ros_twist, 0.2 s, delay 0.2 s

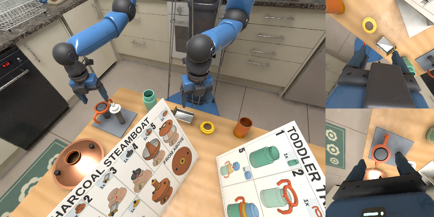R 599 -226 140, 0 0 -100, -54 84 0, 84. L 452 179 159, 0 0 -100, 59 -81 0, 78. Base. Camera 834 300 630, -50 -37 -79, -48 87 -10

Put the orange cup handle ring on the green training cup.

right_twist: {linear: {x: -0.002, y: 0.017, z: -0.139}, angular: {x: -0.01, y: -0.03, z: 0.00}}
right_gripper: {position: 0.084}
left_twist: {linear: {x: 0.000, y: 0.000, z: 0.000}, angular: {x: 0.00, y: 0.00, z: 0.00}}
left_gripper: {position: 0.078}
cmd_vel: {linear: {x: 0.000, y: 0.000}, angular: {z: 0.00}}
